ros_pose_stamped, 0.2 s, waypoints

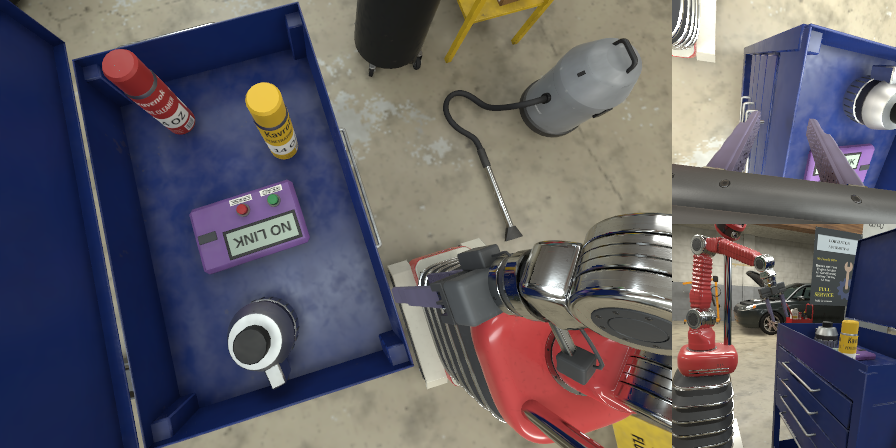R 325 384 1071, 0 34 -94, -1 94 34, 63. Camera 404 503 1530, 13 -4 -99, -29 -96 0
pose: {position: {x: 0.3252, y: 0.3836, z: 1.0713}, orientation: {x: 0.003, y: -0.985, z: -0.170, w: 0.002}}
gripper: {position: 0.0631}

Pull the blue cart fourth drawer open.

pose: {position: {x: 0.3648, y: 0.3537, z: 1.0506}, orientation: {x: 0.003, y: -0.973, z: -0.233, w: 0.001}}
gripper: {position: 0.0498}
